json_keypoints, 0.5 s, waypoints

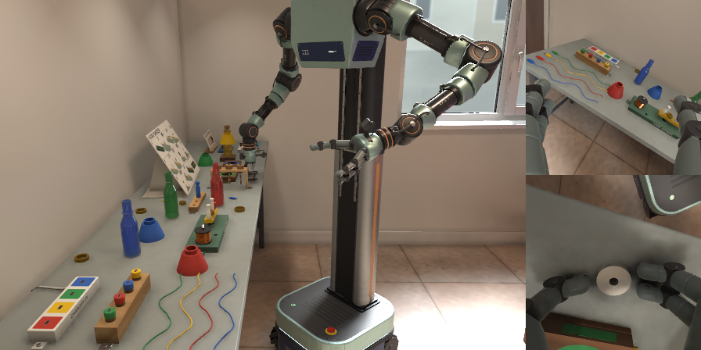R 149 -425 -1, 0 0 -100, 36 93 0, 44, tips 0 -32 130, 12 30 130, -12 30 130. L 467 383 301, 88 -37 -29, -28 -91 32, 126, tips 0 75 145, 12 -74 147, -12 -74 147. Base. Camera 1235 1120 577, -58 -77 -28, -80 61 -2
{"right": {"points": [149.2, -424.5, 119.5, 137.7, -454.9, -0.5, 160.8, -394.7, -0.6], "thumb": [0.0, -31.5, 129.6], "index": [11.5, 30.1, 130.1], "middle": [-11.5, 30.1, 130.2]}, "left": {"points": [361.0, 427.4, 335.8, 446.2, 316.4, 323.8, 487.0, 448.8, 277.6], "thumb": [0.0, 75.1, 145.4], "index": [11.5, -74.1, 146.5], "middle": [-11.5, -74.1, 146.5]}, "base": [0.0, 0.0, 0.000]}

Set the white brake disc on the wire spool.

{"right": {"points": [149.3, -424.4, 118.4, 140.4, -447.7, -1.5, 157.9, -402.0, -1.6], "thumb": [0.0, -24.6, 129.6], "index": [11.5, 21.1, 130.4], "middle": [-11.5, 21.1, 130.5]}, "left": {"points": [361.1, 427.2, 336.0, 446.4, 316.2, 323.8, 487.1, 448.7, 277.6]}, "base": [0.2, -0.1, 0.000]}
